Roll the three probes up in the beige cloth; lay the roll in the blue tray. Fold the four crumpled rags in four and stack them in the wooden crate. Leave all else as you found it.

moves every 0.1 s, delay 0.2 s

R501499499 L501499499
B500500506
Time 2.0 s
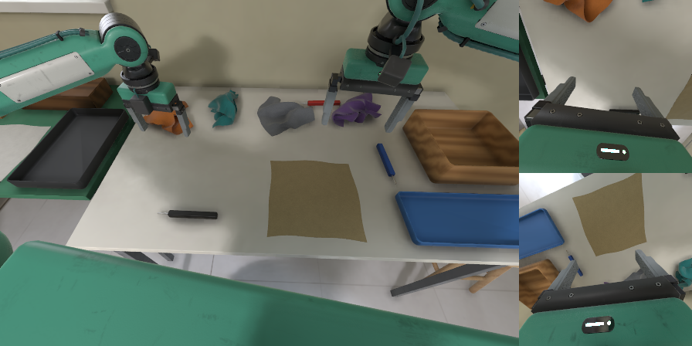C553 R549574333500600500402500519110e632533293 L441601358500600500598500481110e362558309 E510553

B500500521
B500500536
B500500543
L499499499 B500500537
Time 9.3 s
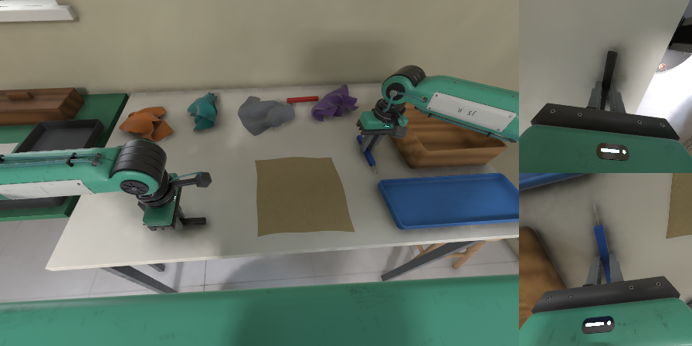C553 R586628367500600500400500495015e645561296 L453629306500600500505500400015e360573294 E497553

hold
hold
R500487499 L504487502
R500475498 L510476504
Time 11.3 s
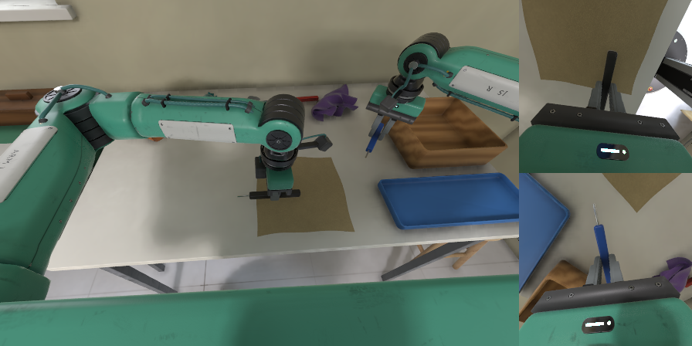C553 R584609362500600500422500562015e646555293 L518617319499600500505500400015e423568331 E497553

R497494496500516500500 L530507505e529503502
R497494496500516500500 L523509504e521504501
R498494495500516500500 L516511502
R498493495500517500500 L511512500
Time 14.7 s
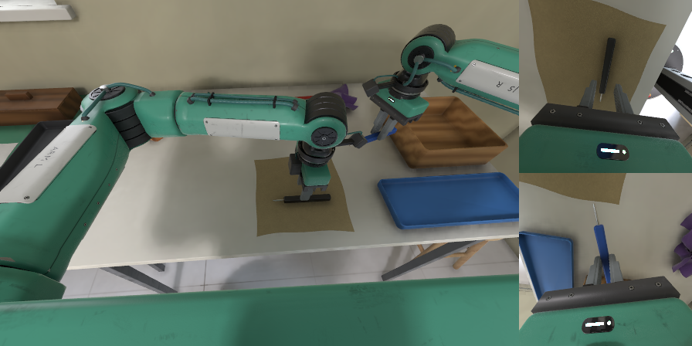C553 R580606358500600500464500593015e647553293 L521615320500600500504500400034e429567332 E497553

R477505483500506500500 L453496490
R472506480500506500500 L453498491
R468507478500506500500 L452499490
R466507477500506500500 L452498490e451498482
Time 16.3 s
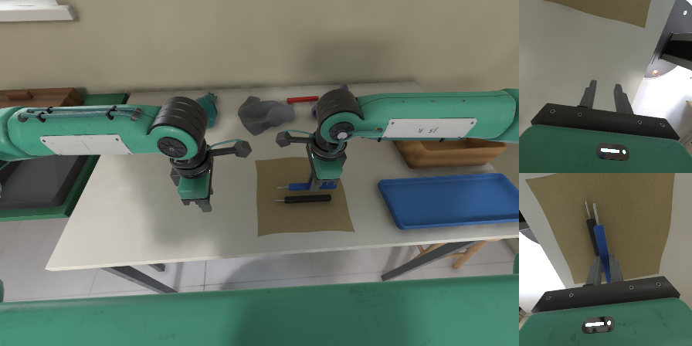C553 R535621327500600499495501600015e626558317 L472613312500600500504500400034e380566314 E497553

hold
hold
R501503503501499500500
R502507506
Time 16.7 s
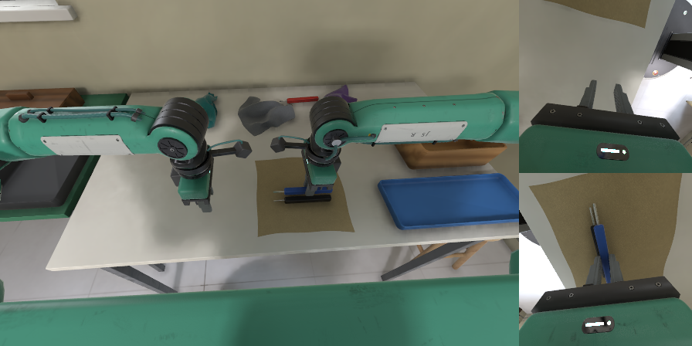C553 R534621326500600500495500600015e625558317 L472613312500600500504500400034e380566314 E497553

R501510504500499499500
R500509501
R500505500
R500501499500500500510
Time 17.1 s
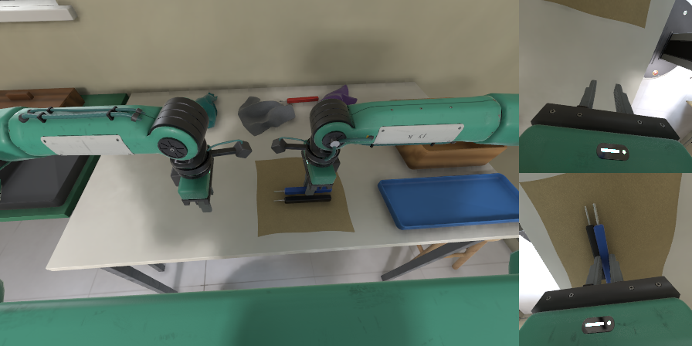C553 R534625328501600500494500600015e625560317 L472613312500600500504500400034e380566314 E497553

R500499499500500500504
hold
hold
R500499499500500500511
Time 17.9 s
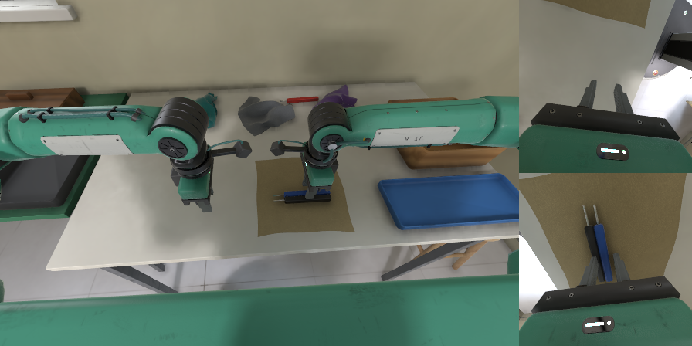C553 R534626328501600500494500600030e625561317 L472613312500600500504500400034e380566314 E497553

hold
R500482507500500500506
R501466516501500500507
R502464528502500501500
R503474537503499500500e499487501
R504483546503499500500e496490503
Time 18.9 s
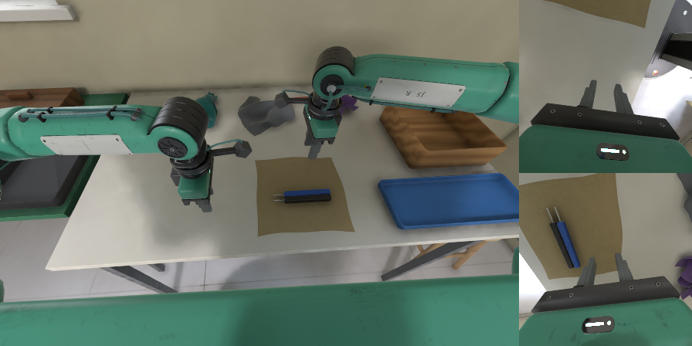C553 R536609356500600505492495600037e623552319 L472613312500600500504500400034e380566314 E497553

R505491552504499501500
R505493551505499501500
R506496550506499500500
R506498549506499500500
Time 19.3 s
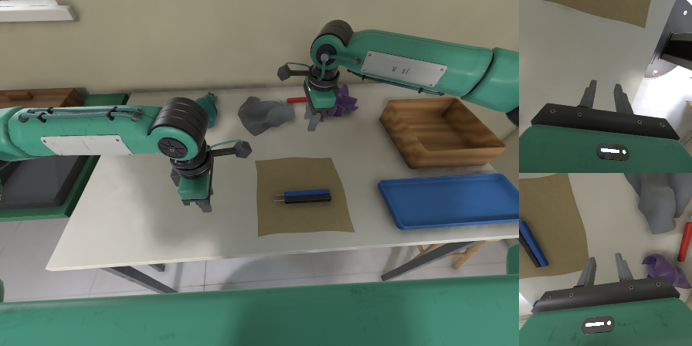C553 R539605381499599511491489599037e618552322 L472613312500600500504500400034e380566314 E497553

R506499548506499501500
R507500548506499501500
R507500547506499500500
R506501545505499500500
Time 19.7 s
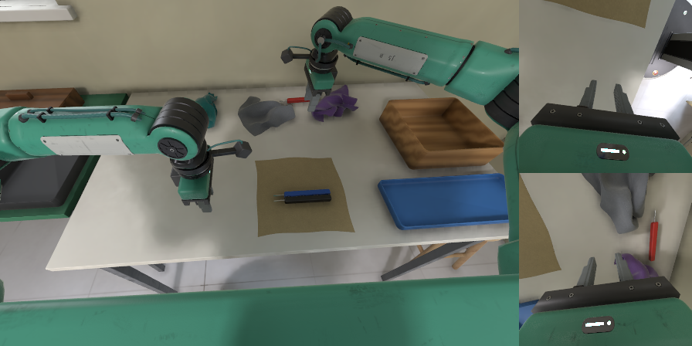C553 R542605399498598517490483598037e611553326 L473613312500600500504500400034e380566313 E497553

R504503542505499500500
R503507536
R501511530
R500514525
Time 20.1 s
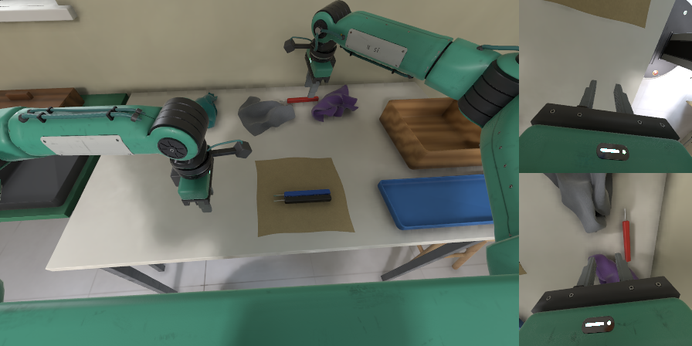C553 R545607418498597522488477597037e602555330 L473613311500600500504500400034e380566313 E497553

R499516522
R499516520501500500500
R498515519
R499509511
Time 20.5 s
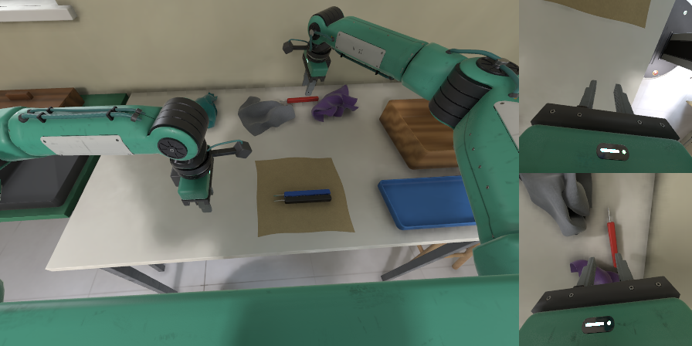C553 R545613427497597523488477597037e593558334 L473613311500600500504500400034e380566313 E497553

R500502503
L500499498
hold
R500499499
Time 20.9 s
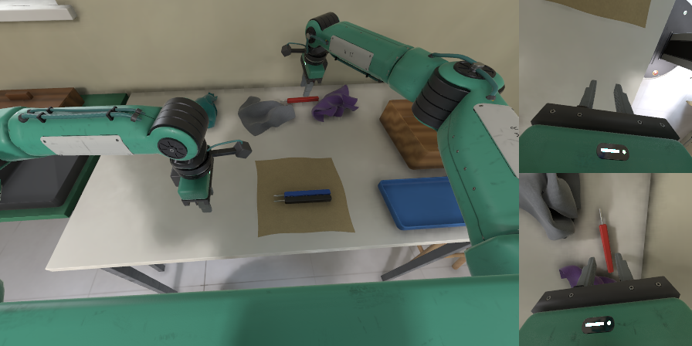C553 R544616430497597523488477597037e589560335 L472613311500600500504500400034e380566313 E497553

hold
R500503501499500500500
R501509503495501500500
R502515505493501499497
R502517505492501499500
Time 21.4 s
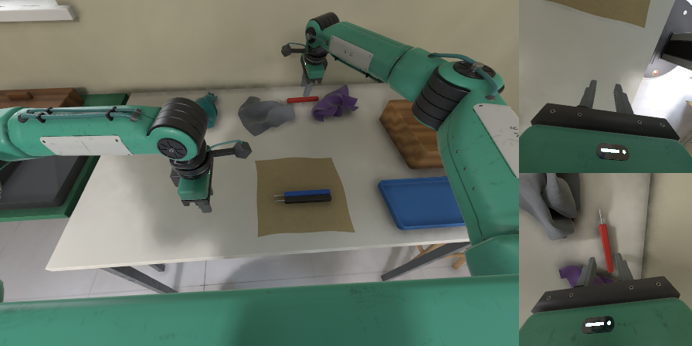C553 R545618432497598520489479597037e586561336 L472613311500600500504500400034e380566313 E497553

R502516503494501499500
R501513501
R501512499
R501512499500500500496
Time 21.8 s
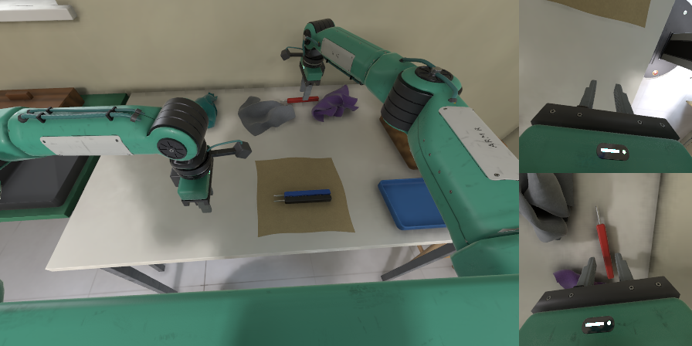C553 R545624433499599512490488599035e573564337 L473613311500600500504500400034e380566313 E497553

R500509499
hold
R501500498
R502499497500500500493
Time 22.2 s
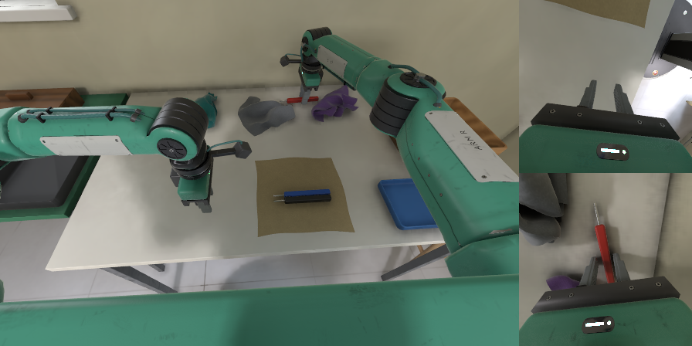C553 R545629434499599512490488599030e571566337 L472613311500600500504500400034e380566313 E497553

hold
R500498498
R500498498501500500493
hold
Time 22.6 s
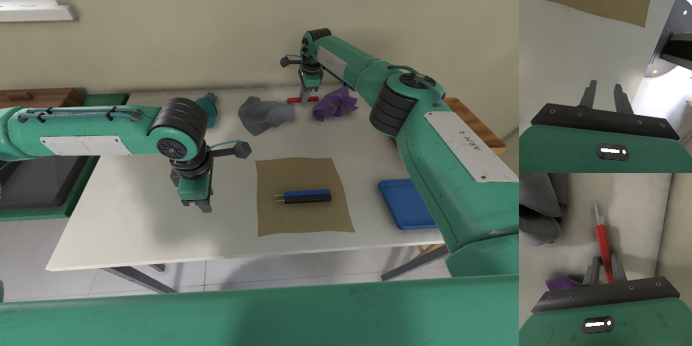C553 R545629434499599511490488599023e571566338 L472613311500600500504500400034e380566313 E497553

hold
hold
R500499498500500500492
R500499498500500500492
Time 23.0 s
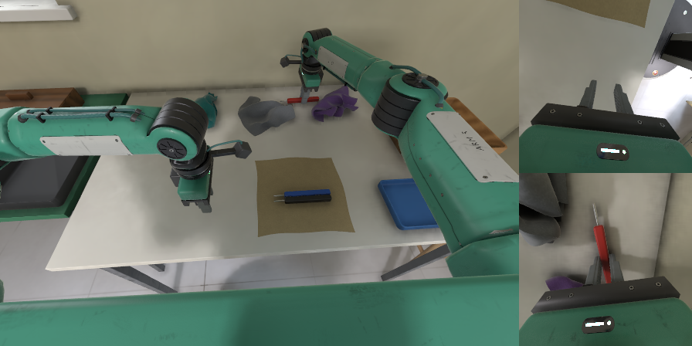C553 R545629434499599512490488599016e572566337 L472613311500600500504500400034e380566313 E497553

hold
hold
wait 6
R501499497
hold
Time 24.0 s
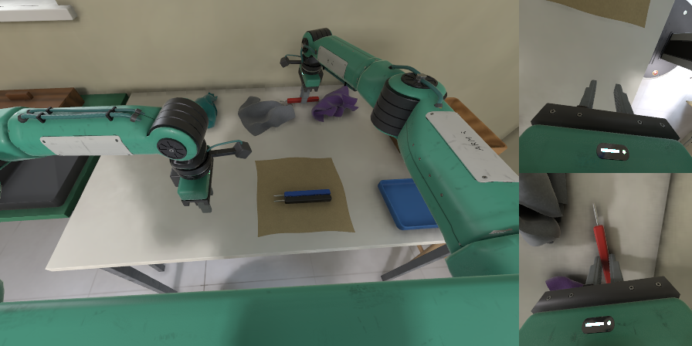C553 R545629434499599512490488599015e572566338 L472613311500600500504500400034e380566313 E497553

hold
hold
R500482495
R500466492
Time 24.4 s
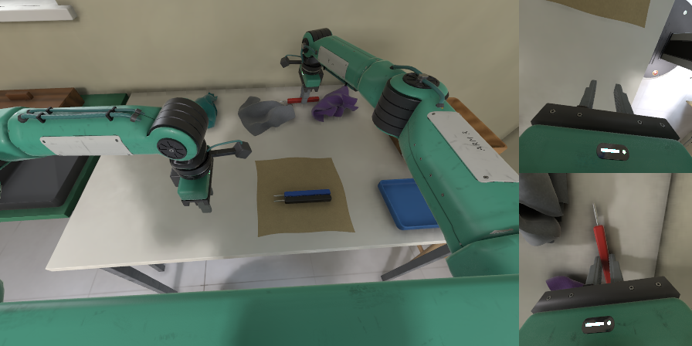C553 R546629434499599512490488599015e573566337 L472613311500600500504500400034e380566313 E497553

R500459487
R499465481
R499472473
R499478465
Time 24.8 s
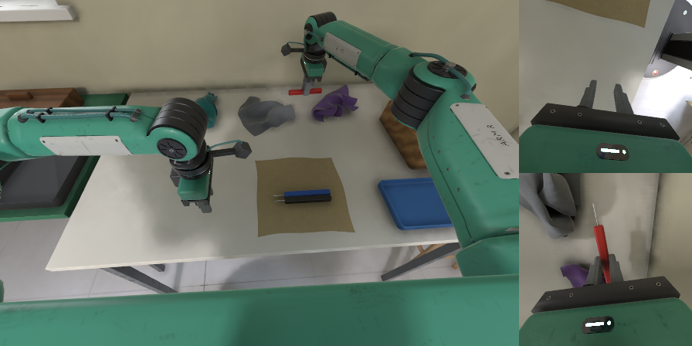C553 R545615429499599513490487599015e583559336 L472613311500600500504500400034e380566313 E497553

R499484457e539490489
R498488453e537490487
R497493450498501500500e532494487
R496497449497501500500
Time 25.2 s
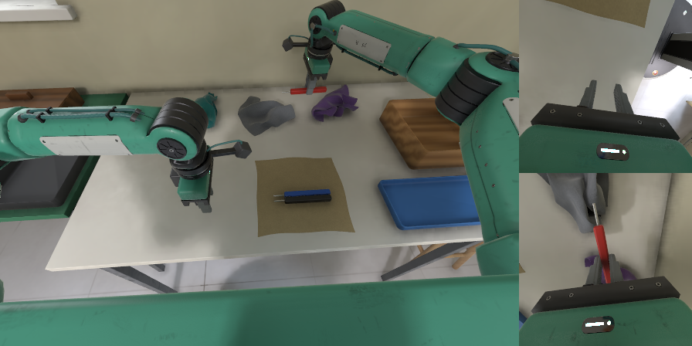C553 R544607410499599513490487599015e601553331 L472612311500600500504500400034e380565313 E497553

R495500449497501500500
R494501449497501500500
R494501449497500500500
R494502449497500500500
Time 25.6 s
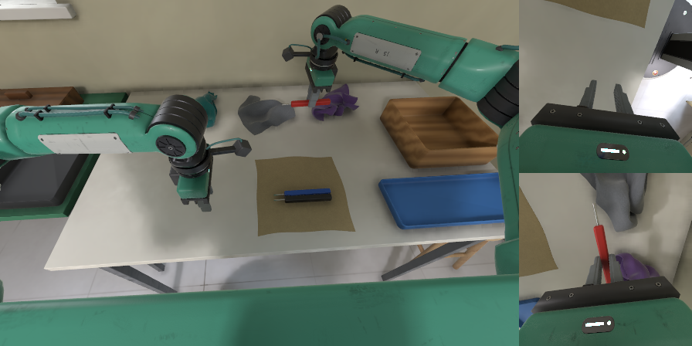C553 R542607389500600509491491599015e613552325 L472612311500600500504500400034e380565313 E497553

R494502449497501500500
R494502449497501500500
R494502449497501500500
R493502449496501500500
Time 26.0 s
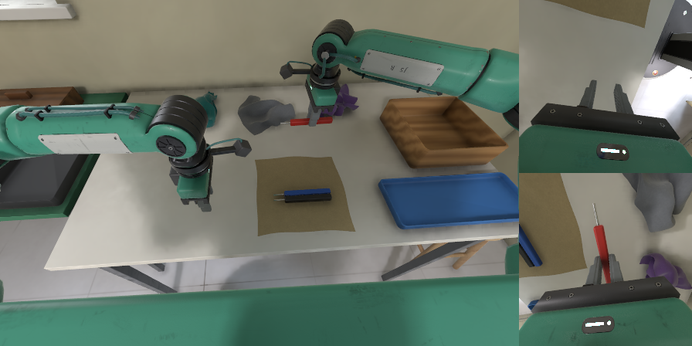C553 R539608368500600506492494600015e620553320 L472612311500600500504500400034e380565314 E497553

R493502449e508498494
R494503449497501500500
R494504451497501500500
R495505454497500500500
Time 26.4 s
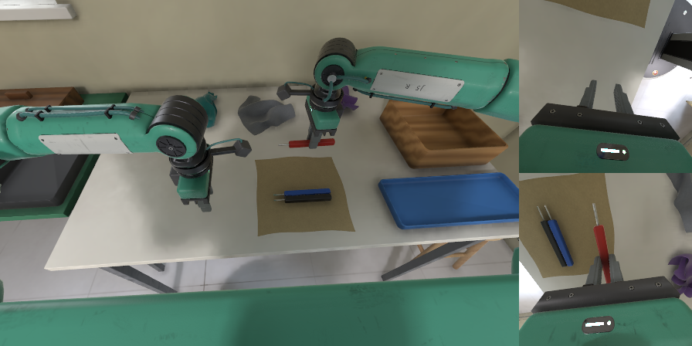C553 R537609350500600503493497600015e625553317 L472612311500600500504500400034e380566314 E497553

R495508460498500500500
R496512465
R497515472
R498515478
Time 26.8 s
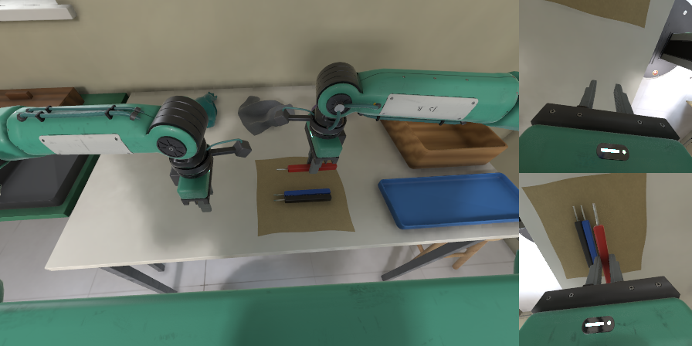C553 R535614331500600501494499600015e626555316 L472612312500600500504500400034e380566314 E497553

R499515484
R499513490
R499508495
hold
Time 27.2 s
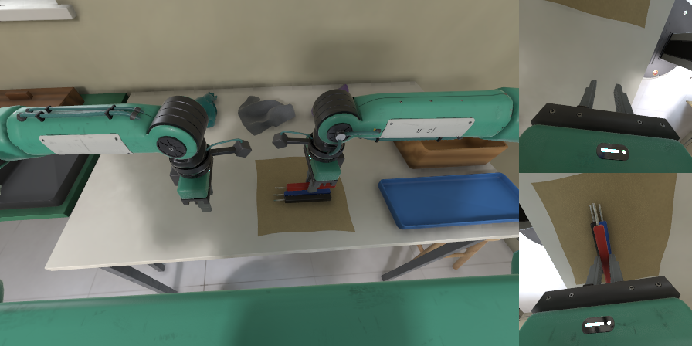C553 R534619326500600500494500600015e626558316 L472612312500600500504500400034e380566314 E497553

hold
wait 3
R500499501
hold
hold
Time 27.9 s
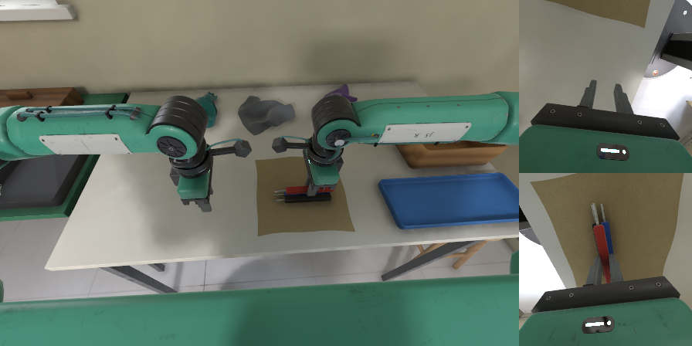C553 R534620326500600500494500600015e626559316 L472612312500600500504500400034e380566314 E497553

hold
R500503499
R500506499
R500507499
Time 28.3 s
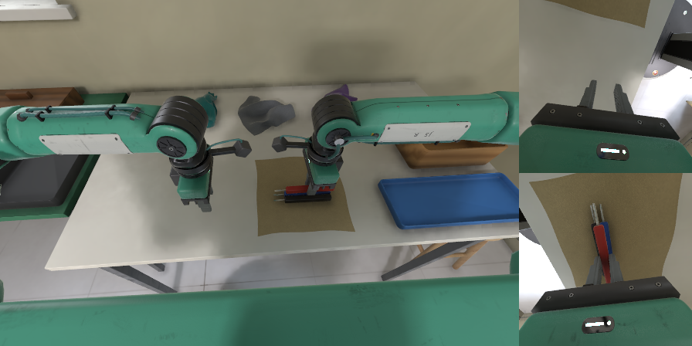C553 R534621326500600500494500600015e626559316 L472612312500600500504500400034e380566314 E497553

R500506499
R500504499
R500501499500500500510
R499500499500500500506
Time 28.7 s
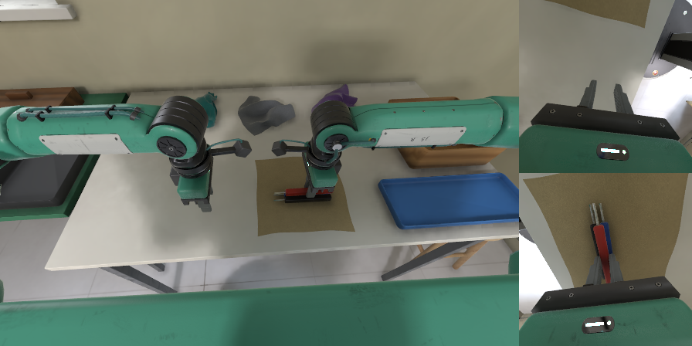C553 R534624326500600500494500600015e626561316 L472612312500600500504500400034e380566314 E497553

hold
R500499499
R500499499500500500511
R500499499e498495501
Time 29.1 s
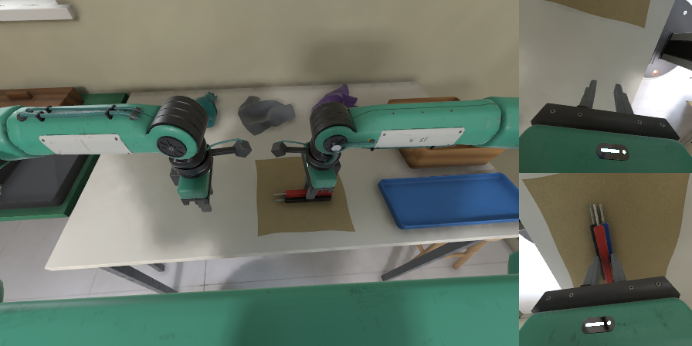C553 R534624326500600500494500600021e626561316 L472612312500600500504500400034e380566314 E497553

Re498496501
hold
hold
hold
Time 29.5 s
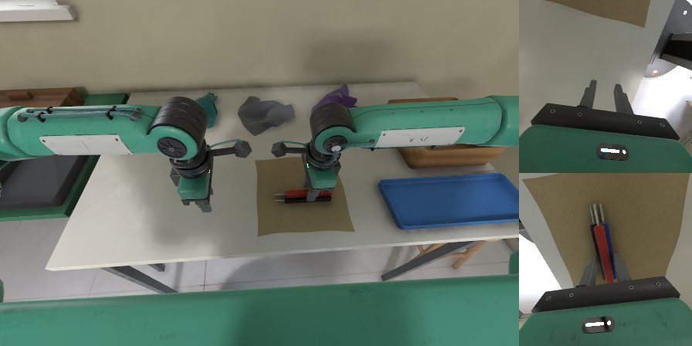C553 R534624326500600500494500600032e626560317 L472613312500600500504500400034e380566314 E497553

R503488496 L511500497
R507477492 L523502495500500500497
R513478487 L531504493
R517486483 L533506493
R521493479 L534508493
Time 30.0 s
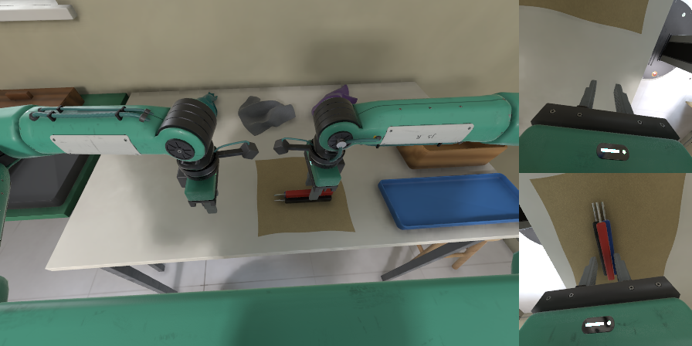C553 R536618324500600500494500600032e629557314 L479613310500600500504500400031e388567319 E497553

R523498477500500500497 L535509492500500499497
R523504477 L536510492
R521509478499501499497 L536510492
R518512480 L532510493
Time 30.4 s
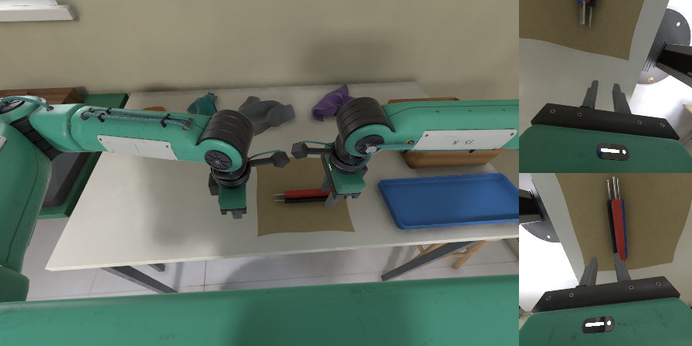C553 R545616315500600501494499600029e638557304 L493617307500600500504500400028e404570326 E497553

R515513484500501500500 L527511494
R510515488 L519513496501500500500
R506515493 L512513497501500500497
R502509496 L504509498
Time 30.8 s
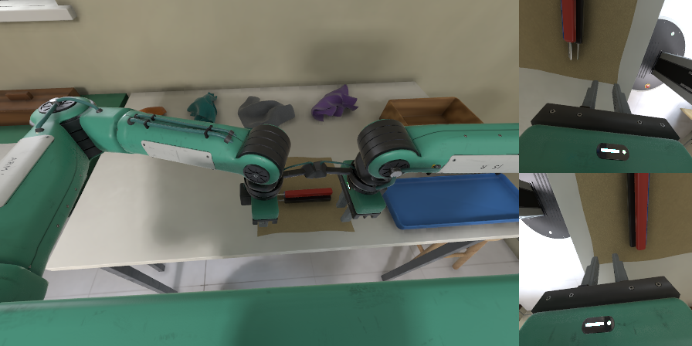C553 R553623307500600500495500600026e644561297 L507623305500600500504500400028e417574330 E497553

L500503499
hold
R499499499
hold
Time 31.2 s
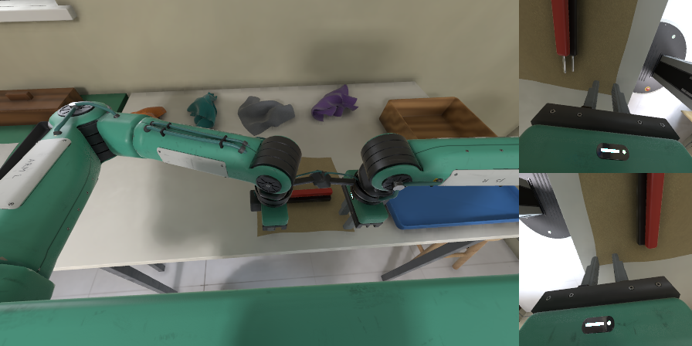C553 R554625307500600500495500600026e645562296 L508625304500600500504500400025e419575330 E497553

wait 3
R498499499
L499499499
hold
hold
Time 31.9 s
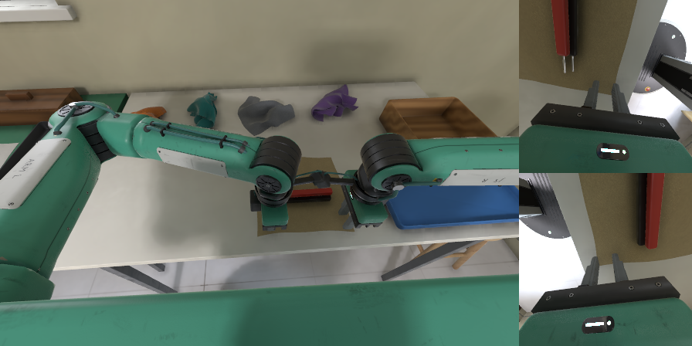C553 R553625307500600500495500600026e645562296 L508625304500600500504500400025e419575330 E497553

R499503499e500498501 L499503499
R499507499 L499507499
R499509499 L499509499
R500508499 L499508499
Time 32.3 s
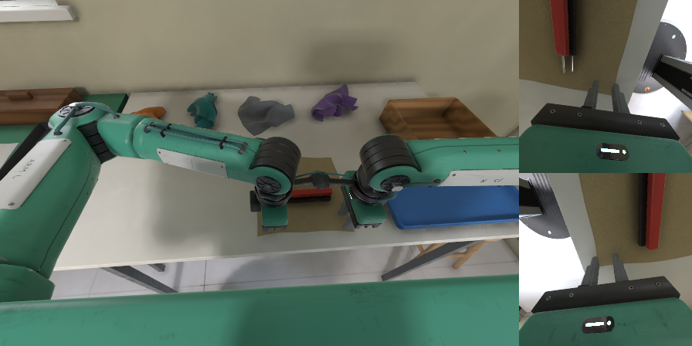C553 R553627307500600500495500600026e645562296 L508627304500600500504500400025e419576329 E497553

R500504499 L499505499
hold
hold
hold
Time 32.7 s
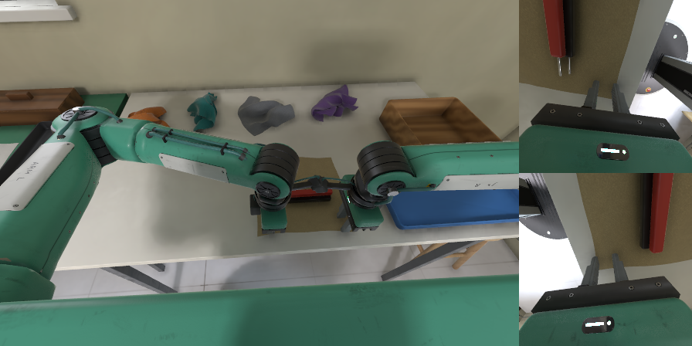C553 R553629307500600500495500600026e645563296 L508629304500600500504500400025e418578329 E497553

R499501499 L499500500
R499502499 L499502500
hold
hold
hold
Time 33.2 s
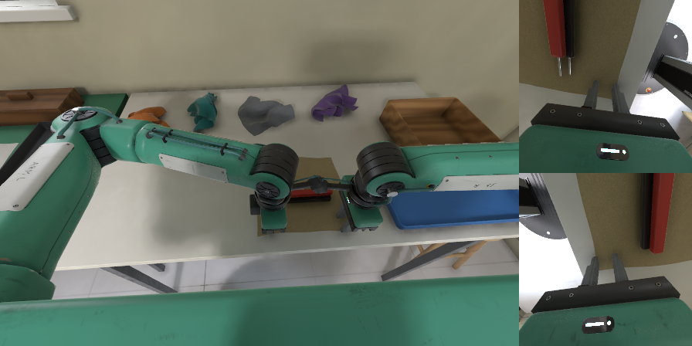C553 R553630307500600500495500600026e644563296 L508630304500600500504500400025e418578329 E497553

R499500499
R499501499 L499500499
R499501499 L500501499
L500501499
hold
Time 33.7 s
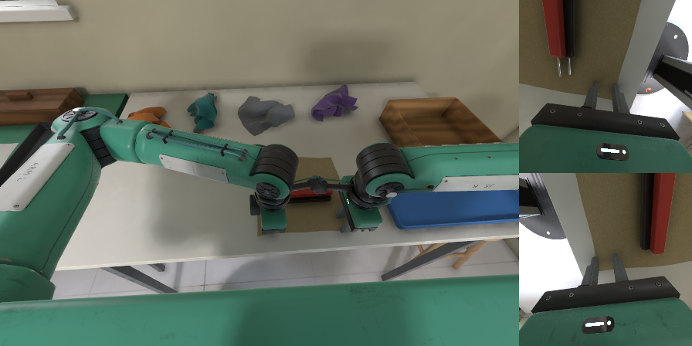C553 R553630307500600500495500600026e644564296 L508630304500600500504500400025e418578329 E497553

hold
R499501500500500500496 L499500499500500500497
R499501500500500500490 L499500500500500500492
R500501500500500500496
R500501501500500500497 L499500501500499500497
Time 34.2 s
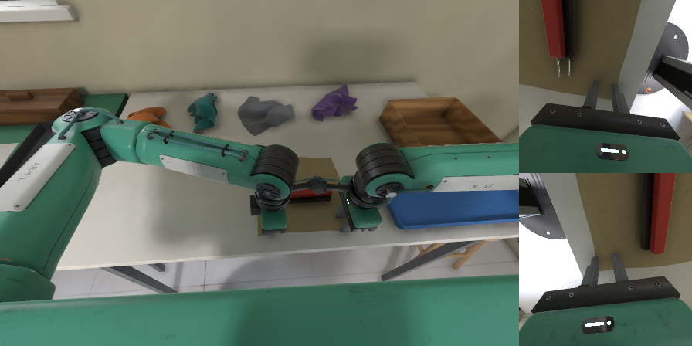C553 R553630307500600500495500600016e644564297 L508630304500600500504500400017e418578329 E497553

hold
R499501501500501500491 L499500501500500500496
hold
R499501501500500500497 L499500501500500500497
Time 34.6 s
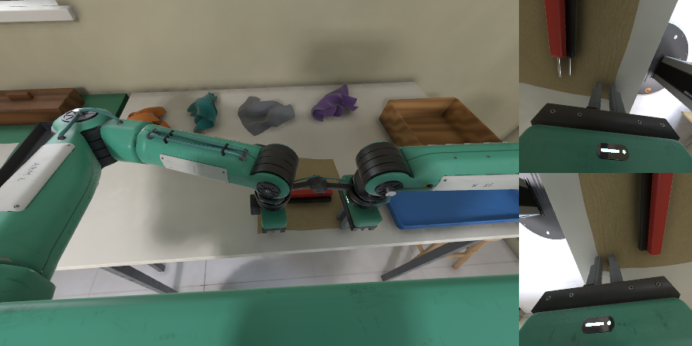C553 R553630307500600500495500600009e644564297 L508630305500600500505500400010e418578329 E497553

L499500501
R500501501 L499500501500500500497
L499500501
R499501501 L499500501501500500507
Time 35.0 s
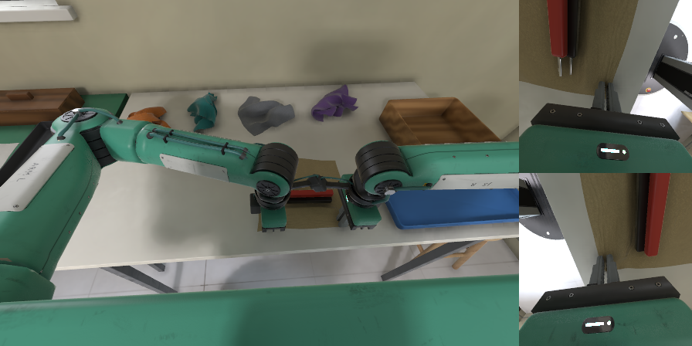C553 R553630308500600500495500600006e644564297 L508630306500600500505500400000e418578329 E497553

hold
hold
L500500499500500500495
hold
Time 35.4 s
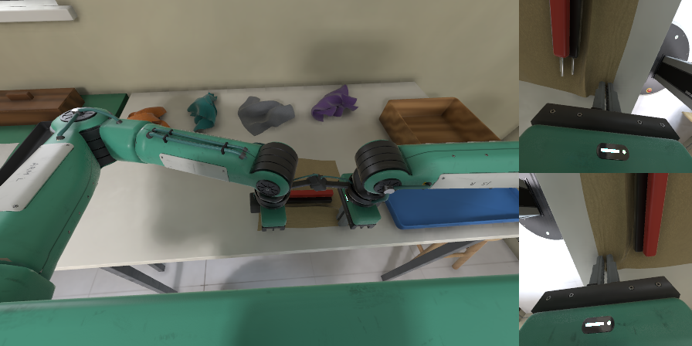C553 R553630308500600500495500600006e644564297 L508630306500600500505500400004e418578329 E497553

R500501500 L499500500
hold
hold
hold
hold
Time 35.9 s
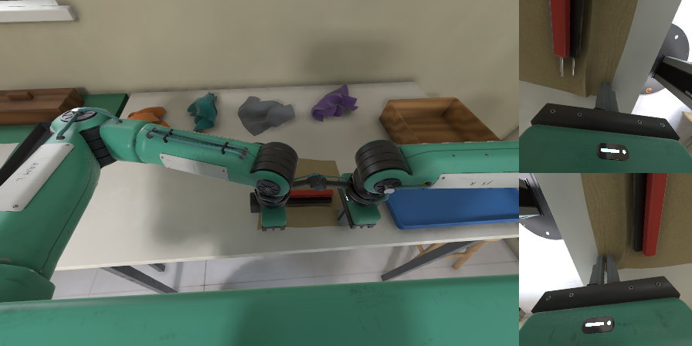C553 R553630308500600500495500600006e644564297 L508630306500600500505500400000e418578329 E497553

hold
hold
hold
hold
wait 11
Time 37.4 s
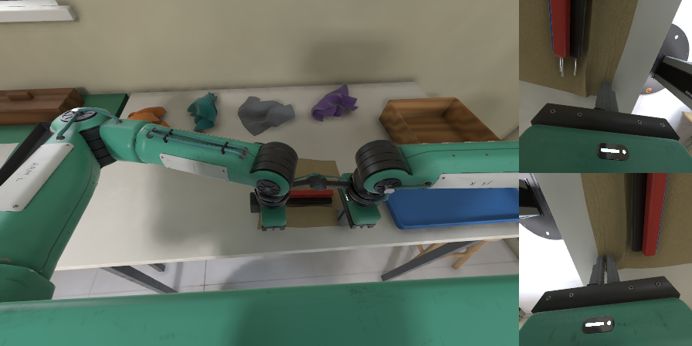C553 R553630308500600500495500600006e644564297 L508630306500600500505500400000e418578329 E497553

hold
hold
hold
hold
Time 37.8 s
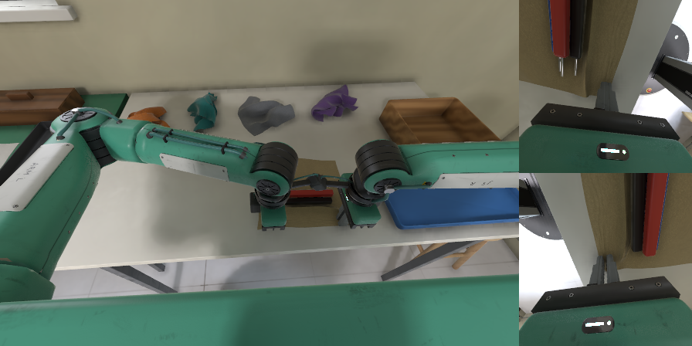C553 R553630308500600500495500600006e644564297 L508630306500600500505500400000e418578329 E497553

hold
hold
hold
hold
